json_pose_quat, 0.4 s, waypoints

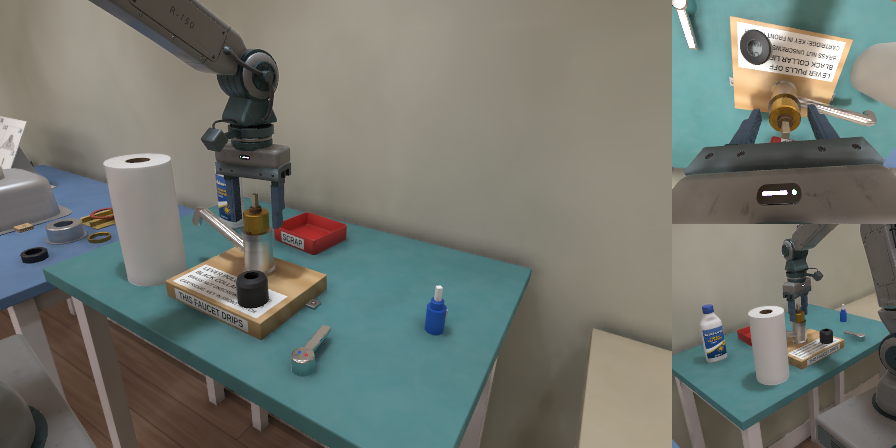R 490 28 132, 0 1 -100, -38 92 1, 67. Camera 100 -495 385, 69 61 -38, 67 -75 1
{"arm": {"position": [0.490, 0.028, 0.132], "rotation": [0.000, -0.196, 0.981, 0.006], "gripper": 0.067}}

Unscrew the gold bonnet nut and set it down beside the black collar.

{"arm": {"position": [0.490, 0.028, 0.130], "rotation": [0.002, -0.197, 0.980, 0.006]}}
